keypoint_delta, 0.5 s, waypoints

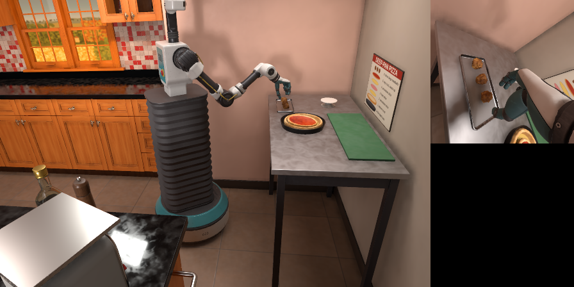R 412 638 1875, 21 97 -7, 79 -13 60, 56, tips 15 11 124, 24 82 125, 6 82 125, -10 40 66, -22 39 60. Base. Camera 740, -2 46 89, 100 5 0

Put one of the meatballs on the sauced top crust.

R517559510497500496504499502t500500500i500500500m500500500r500500500l500499499 B500500500
